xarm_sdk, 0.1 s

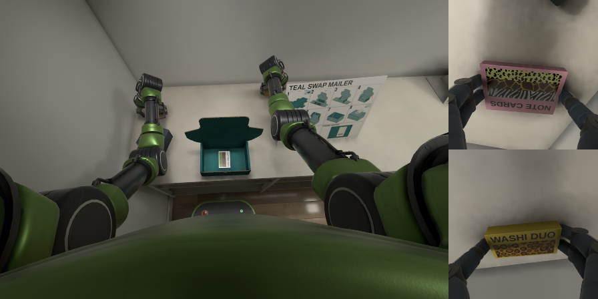R 761 -314 19, 28 -1 -96, 6 100 1, 90, tips 0 -53 146, 12 54 146, -12 54 146. L 650 343 17, 14 1 -99, -18 98 -1, 100, tips 0 57 146, 12 -61 146, -12 -60 147. Base. Camera 92 -3 793, 38 -2 -92, -6 -100 0
right.set_servo_cartesian([761.1, -314.0, 19.0, 179.5, 16.0, 176.3])
right.set_gripper_position(606)
right.move_thumb(0.0, -52.9, 145.7)
right.move_index(11.5, 54.1, 146.1)
right.move_middle(-11.5, 53.9, 146.3)
left.set_servo_cartesian([649.7, 343.1, 16.8, -179.4, 7.9, -169.6])
left.set_gripper_position(677)
left.move_thumb(0.0, 57.1, 145.9)
left.move_index(11.5, -60.6, 146.4)
left.move_middle(-11.5, -60.2, 147.0)
base.move(0.0, 0.0, 0.0)

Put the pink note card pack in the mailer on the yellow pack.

right.set_servo_cartesian([760.7, -314.5, 25.2, 179.9, 15.9, 176.4])
right.set_gripper_position(504)
right.move_thumb(0.0, -44.4, 146.3)
right.move_index(11.5, 43.6, 147.0)
right.move_middle(-11.5, 45.5, 146.6)
left.set_servo_cartesian([649.9, 343.3, 23.8, -179.9, 7.9, -169.6])
left.set_gripper_position(576)
left.move_thumb(0.0, 50.5, 146.6)
left.move_index(11.5, -49.1, 148.2)
left.move_middle(-11.5, -52.7, 148.1)
base.move(0.2, 0.0, 0.0)
